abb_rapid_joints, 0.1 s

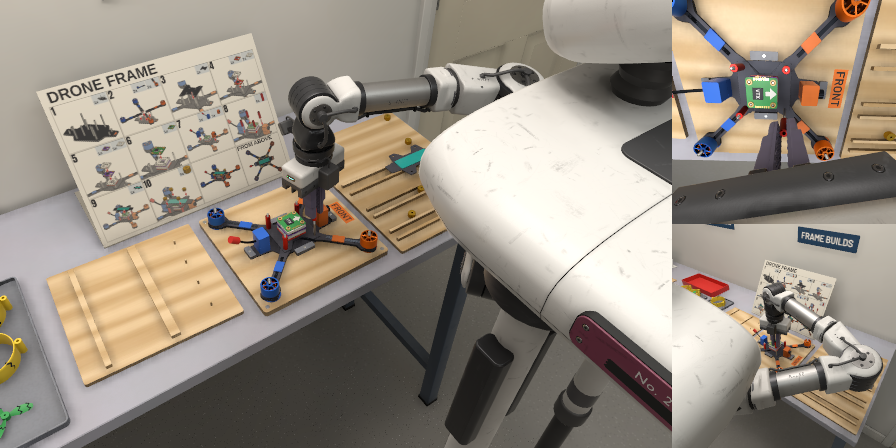R joints 52 96 -78 129 -78 95 62, 596 82 92, -1 0 -100, 27 -96 0, 9. Torso joints 601. Base. Camera -48 486 800, 58 -41 -70, -56 -83 2
MoveAbsJ [52.1,95.9,-78.4,128.6,-77.8,95.3,62.3], vmax, fine, tool0;
g_MoveTo 8.9;
Set_torso [601.0];
Set_base [0.0,0.0,0.0];

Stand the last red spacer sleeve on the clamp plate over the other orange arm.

MoveAbsJ [52.1,95.6,-79.2,128.9,-78.5,94.9,62.3], vmax, fine, tool0;
g_MoveTo 0.0;
